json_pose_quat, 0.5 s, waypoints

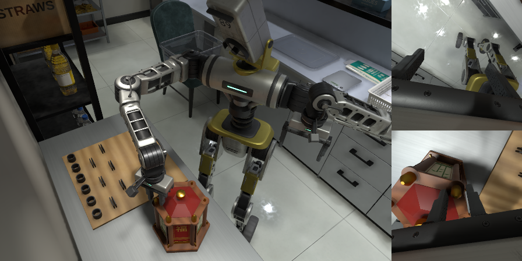R 518 -85 204, 0 0 -100, 4 -100 0, 33. L 220 271 354, 0 0 -100, 0 -100 0, 110. Base. Camera 925 259 1010, -65 -33 -69, -48 88 3
{"right": {"position": [0.518, -0.085, 0.204], "rotation": [0.001, -1.000, -0.020, 0.000], "gripper": 0.033}, "left": {"position": [0.220, 0.271, 0.354], "rotation": [0.000, 1.000, 0.001, 0.000], "gripper": 0.110}, "base": [0.000, 0.000, 0.000]}

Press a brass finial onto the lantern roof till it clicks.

{"right": {"position": [0.519, -0.085, 0.220]}}
